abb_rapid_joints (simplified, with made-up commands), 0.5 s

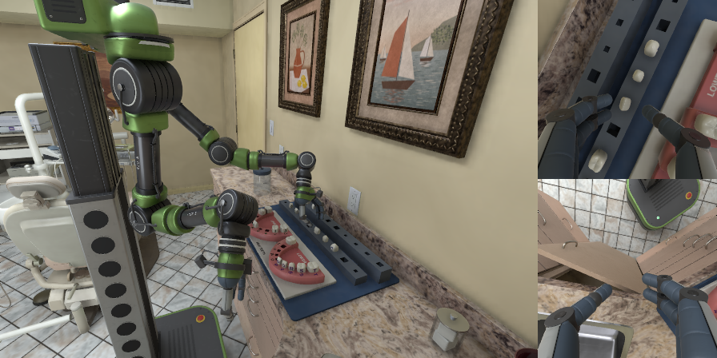R joints 51 -17 133 -37 -97 -123, 204 -478 131, 0 1 -100, 49 87 0, 41, tips 0 -29 146, 12 28 146, -12 28 147. L joints -30 41 51 35 -96 43, 620 -177 104, 31 -29 -91, -92 -35 -20, 40, tips 0 29 145, 12 -29 146, -12 -28 146. Torso joints 721. Base. Camera 108 -921 634, 35 86 -37, 93 -38 1
T_ROB_R: MoveAbsJ [51.4,-17.1,132.9,-36.7,-96.7,-123.0], v10, fine, tool0;
T_ROB_R: g_MoveTo 40.7;
T_ROB_R: Set_thumb [0.0,-29.4,145.5];
T_ROB_R: Set_index [11.5,28.2,146.5];
T_ROB_R: Set_middle [-11.5,28.5,146.7];
T_ROB_L: MoveAbsJ [-29.9,40.6,50.8,34.5,-95.8,43.0], v10, fine, tool0;
T_ROB_L: g_MoveTo 40.3;
T_ROB_L: Set_thumb [0.0,28.9,145.0];
T_ROB_L: Set_index [11.5,-28.7,146.4];
T_ROB_L: Set_middle [-11.5,-28.4,146.4];
Set_torso [720.6];
Set_base [0.0,0.0,0.0];

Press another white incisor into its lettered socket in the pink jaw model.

T_ROB_R: Set_thumb [0.0,-29.7,145.5];
T_ROB_R: Set_index [11.5,28.4,146.5];
T_ROB_R: Set_middle [-11.5,28.1,146.0];
T_ROB_L: MoveAbsJ [-28.1,42.4,46.2,35.0,-96.0,31.7], v40, fine, tool0;
T_ROB_L: g_MoveTo 40.6;
T_ROB_L: Set_thumb [0.0,28.5,145.2];
T_ROB_L: Set_index [11.5,-28.9,146.3];
T_ROB_L: Set_middle [-11.5,-29.1,146.4];
Set_base [0.0,-0.1,0.0];
